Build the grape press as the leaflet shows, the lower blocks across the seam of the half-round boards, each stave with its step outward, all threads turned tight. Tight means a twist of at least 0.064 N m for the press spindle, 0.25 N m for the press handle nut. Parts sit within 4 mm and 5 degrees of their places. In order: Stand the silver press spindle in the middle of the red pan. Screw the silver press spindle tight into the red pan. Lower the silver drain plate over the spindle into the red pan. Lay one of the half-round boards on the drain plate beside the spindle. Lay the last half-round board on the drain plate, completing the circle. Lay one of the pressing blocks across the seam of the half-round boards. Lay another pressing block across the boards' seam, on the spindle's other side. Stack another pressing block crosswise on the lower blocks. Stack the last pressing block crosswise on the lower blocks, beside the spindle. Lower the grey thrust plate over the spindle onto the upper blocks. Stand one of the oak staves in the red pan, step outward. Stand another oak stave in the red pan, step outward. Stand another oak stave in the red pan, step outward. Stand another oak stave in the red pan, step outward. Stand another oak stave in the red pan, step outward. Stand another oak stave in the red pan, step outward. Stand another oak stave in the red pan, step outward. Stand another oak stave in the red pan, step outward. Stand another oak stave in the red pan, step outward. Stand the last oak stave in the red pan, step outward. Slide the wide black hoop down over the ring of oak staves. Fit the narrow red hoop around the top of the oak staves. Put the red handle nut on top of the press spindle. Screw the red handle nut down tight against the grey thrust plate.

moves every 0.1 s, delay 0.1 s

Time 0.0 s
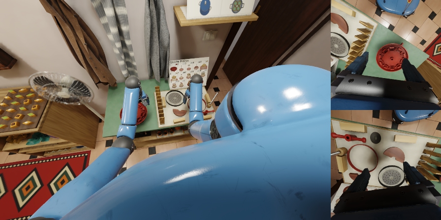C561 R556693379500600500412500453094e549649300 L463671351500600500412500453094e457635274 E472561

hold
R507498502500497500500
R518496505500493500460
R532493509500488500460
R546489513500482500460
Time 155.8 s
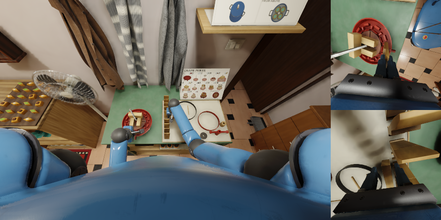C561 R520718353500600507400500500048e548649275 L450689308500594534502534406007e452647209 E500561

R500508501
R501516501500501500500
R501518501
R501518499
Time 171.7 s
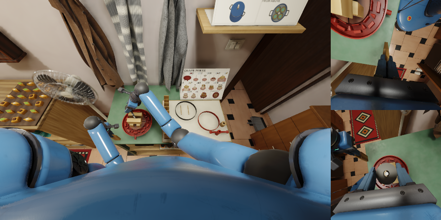C561 R442663344444583501503500600055e525638285 L410695305500600500501500400007e455655241 E500561

R501513499500500500500
R501521499
R500530500
R500535500
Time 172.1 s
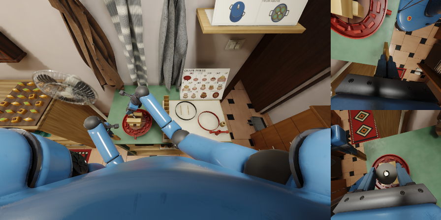C561 R442671343445583502503500600055e526639284 L410695305500600500501500400007e455655241 E500561

R500537500
R501537500
R501533499
R501524499
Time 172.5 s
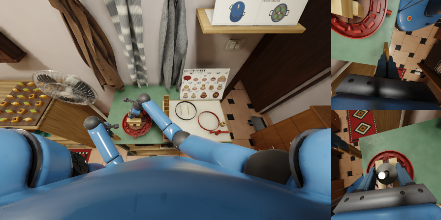C561 R442688344445583502503500600055e527640282 L410695305500600500501500400007e455655241 E500561

R501515499
R501507500
hold
hold
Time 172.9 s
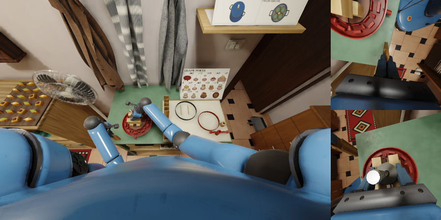C561 R442696343445583502503500600055e527640282 L410695305500600500501500400007e455655241 E500561

hold
R500499500500500500511
hold
hold
hold
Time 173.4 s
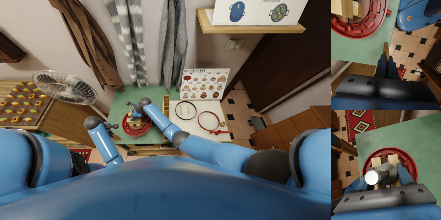C561 R442696344445583502503500600066e527640282 L410695305500600500501500400007e455655241 E500561

R501499499 L500499502500498500500
R505491499 L500494510500491501500
R511483499 L501488522500482503500
R524483495500500498500 L502483537502471505500
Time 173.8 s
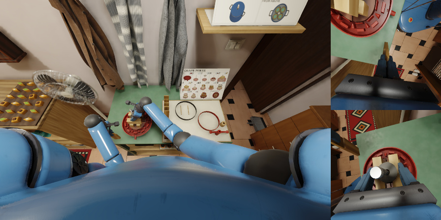C561 R443693343445583502503500600066e528641282 L410694309498600500511500401007e454655242 E500561

R538487490500500495500 L505480550503462505500
R550495485499500493500 L513485556504457502500
R556502482499500491500 L522493557504456498500
R558505481500500490500 L527501552502459495500
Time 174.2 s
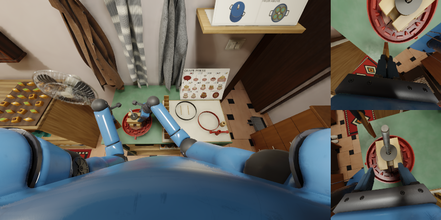C561 R458688339450587502503500600066e536646275 L413687328493600501558505419007e447654257 E500561

R559505480499500490500 L527506545501464494500
R559505480499500491500 L521508533501474495500
R558505481499499491500 L514508521500483497500
R558505480499499491500 L506505509500491499500
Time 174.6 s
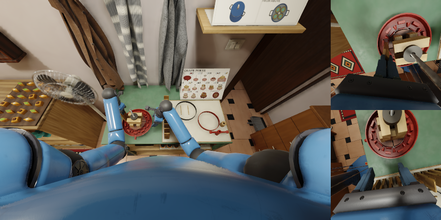C561 R487690330464593502504499600066e548652263 L425690348500600500592500462007e444650272 E500561

R559504480500500491500
R559504480500500491500 L500500499
R559505480499500490500
R559505481499500490500
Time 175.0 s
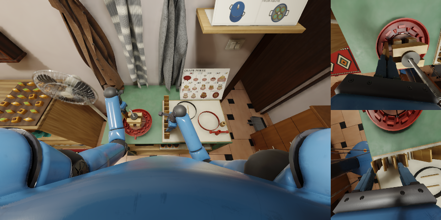C561 R513692321476597501503499600066e557655251 L426691350500600500594500467007e444650274 E500561

R559505481499500491500
R559505481500500491500
R559505480500500491500
R556504481499500491500
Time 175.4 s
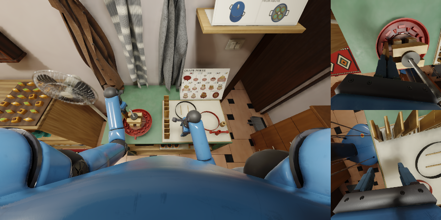C561 R539694313489599501504499600066e561654237 L426691350500600500594500466007e444650274 E500561

R550504483499500492500
R538503487500499494500
R525502492500499495500
R513502496
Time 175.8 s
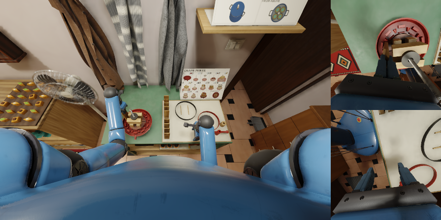C561 R558695306498600500503500600066e559653228 L426691350500600500594500466007e444650274 E500561

hold
hold
hold
L499500500
L498502501
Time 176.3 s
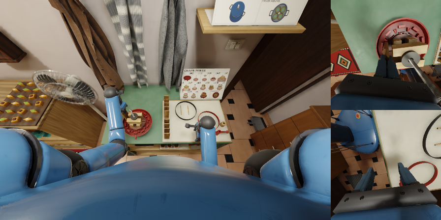C561 R560695305500600500503500600066e559653227 L426691350500600500594500466007e444650274 E500561

L499504501
L500504501
L500505500
L500505500
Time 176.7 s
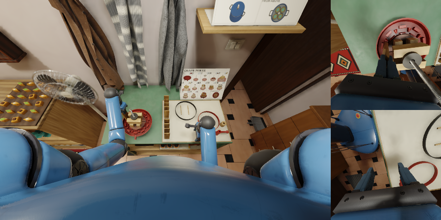C561 R560695305500600500503500600066e559653227 L425693350500600500594500466007e444650274 E500561

L500504499
L500504499
L500504500
L501504500
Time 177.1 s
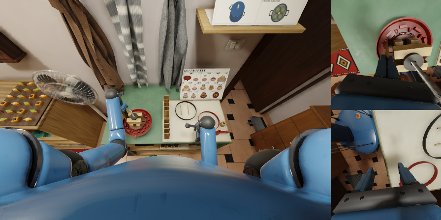C561 R560695305500600500503500600066e559653227 L425695350500600500594500466007e444650274 E500561

L501505500
L501505499
L501503499
L500501499499500499500
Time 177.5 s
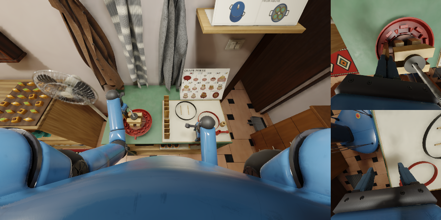C561 R560695305500600500503500600066e559653227 L425697350500600500594501466007e445650273 E500561

hold
hold
hold
L501501499500500500511
hold
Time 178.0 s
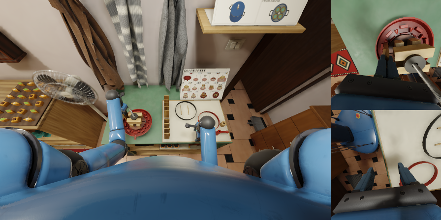C561 R560695305500600500503500600066e559653227 L425697350500600500594500466007e444650274 E500561

hold
hold
hold
hold
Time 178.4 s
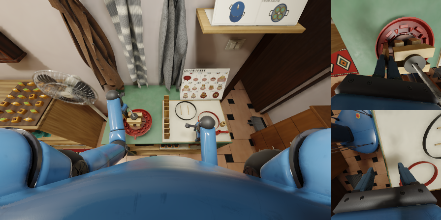C561 R560695305500600500503500600066e559653227 L425697350500600500594500466018e445650273 E500561

L500493501
L500483500
L504478494502506499500
L512480485505516499500
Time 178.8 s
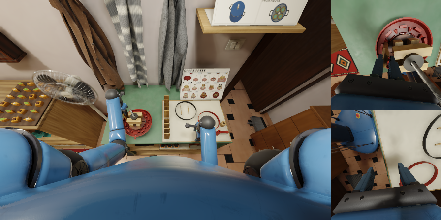C561 R560695305500600500503500600066e559653227 L426694350500600500594500466018e444650274 E500561

L521487475508525500500
L528495466511533503500
L534500463514535506500
L538501465517533508500
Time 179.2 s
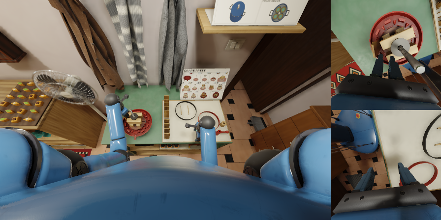C561 R560695305500600500503500600066e559653227 L434688340501599512576507436018e449654258 E500561

L535501473515527507500
L527501484510518505500
L517501494505510503500
L507501499502504501500
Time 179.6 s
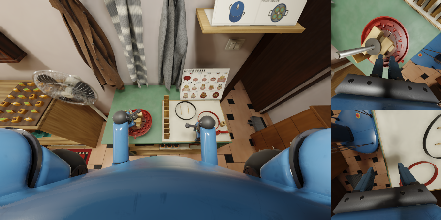C561 R560695306500600500503500600066e559653228 L448688329499595532544530415018e452654233 E500561

hold
hold
hold
B500498500
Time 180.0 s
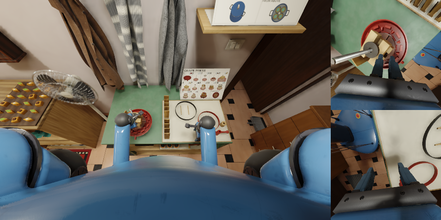C561 R560695305500600500503500600066e559653227 L450689328499594534540531414018e452653230 E500561

B499490500
B498479500
B498469500
B498460500
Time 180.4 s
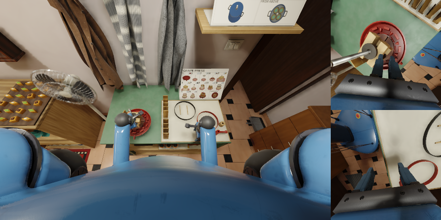C561 R561695305501600500503500600066e561653227 L451689328500594534540531414018e454653230 E500561

B498454501
R503500500 L503499500 B497451501
B497452500
B497455500
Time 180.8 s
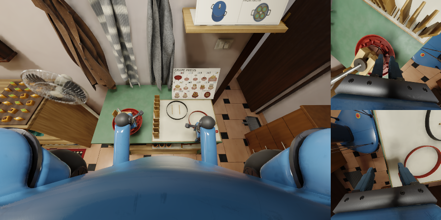C561 R560696305500600500503500600066e558653227 L450688328499594534540531414018e451654231 E500561

B497459501
B498466501
B499475500
B499486500
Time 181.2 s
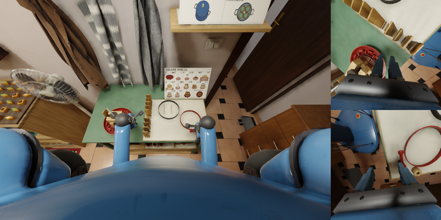C561 R560695305500600500503500600066e560653227 L450688328499594534540531414018e453654231 E500561

hold
hold
hold
hold
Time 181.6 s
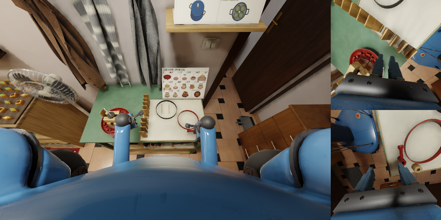C561 R560695305500600500503500600066e558653227 L450688328499594534540531414018e451654231 E500561

hold
hold
hold
hold
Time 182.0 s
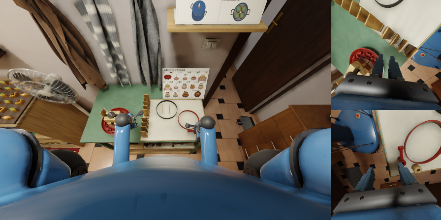C561 R560695305500600500503500600066e559653227 L450689328499594534540531414018e451654231 E500561

hold
hold
L507503493495506502503
L515506484489514504500
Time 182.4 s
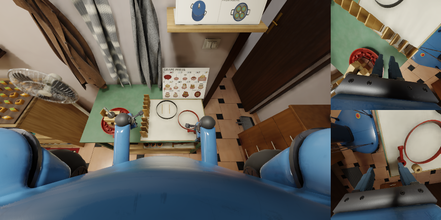C561 R560695305500600500503500600066e559653227 L451689328500594534540531414018e452653231 E500561

L522509476483521504500
L525511472479524504500
L520511477482520502500
L512508486488512501500
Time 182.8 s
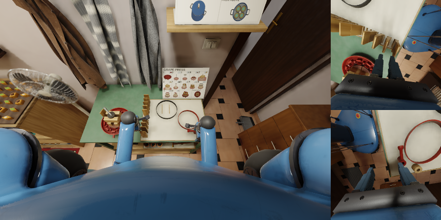C561 R560695306500600500503500600066e559653227 L457692320500599515517515403018e450654235 E500561

L506504493494506500500
L502501497
hold
hold
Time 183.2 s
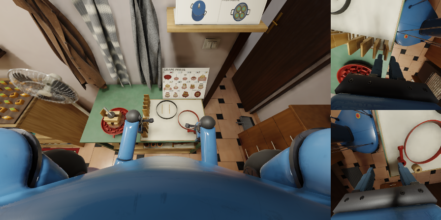C561 R560695305500600500503500600066e559653227 L462695314500600500500500400021e450654237 E500561

hold
hold
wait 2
L501500500
hold
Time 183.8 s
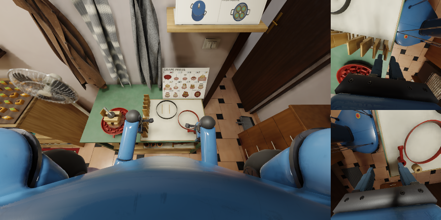C561 R560695305500600500503500600066e559653227 L462695314500600500500500400021e450654237 E500561

hold
hold
L500511501
L500521501
L500523499
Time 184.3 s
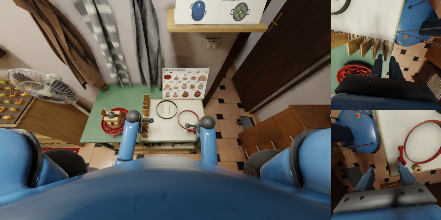C561 R560695305500600500503500600066e559653227 L463697315500600500500500400021e450654237 E500561

L500520499500499500500
L500512500
L500504500
hold
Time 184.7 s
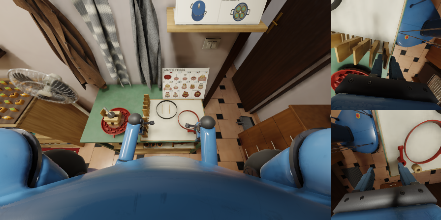C561 R560695305500600500503500600066e559653227 L463705315500600500501500400021e450654236 E500561

hold
L500499500500500500478
hold
hold
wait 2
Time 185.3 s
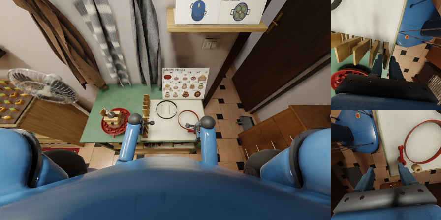C561 R560695305500600500503500600066e559653227 L463705315500600500501500400019e450654236 E500561

hold
hold
hold
L500490500
L497481500499503500500
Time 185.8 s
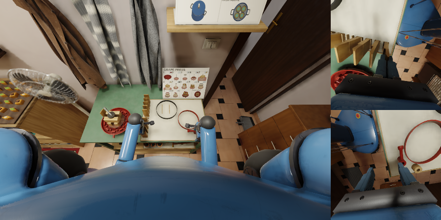C561 R560695305500600500503500600066e559653227 L463705315500600500501500400007e450654236 E500561

L481479502498514501500
L465480507497526501500
L458482518499534499500
L458484530501538497500
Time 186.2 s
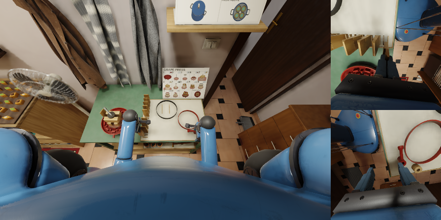C561 R560695306500600500503500600066e559653227 L457698315499600498486498401007e451655239 E500561

L464484539504537496500
L468484545506535496500
L467486546506534499500
L465490543504532502500
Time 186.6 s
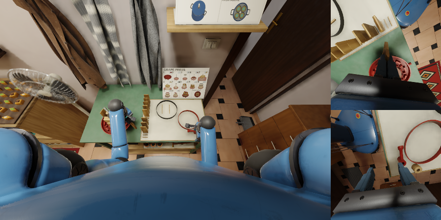C561 R560695305500600500503500600066e559653227 L438690332505600502431505428007e450654256 E500561

L465498538501528504500
L466505532498523504500
L474508523498516504500
L484508514499510503500
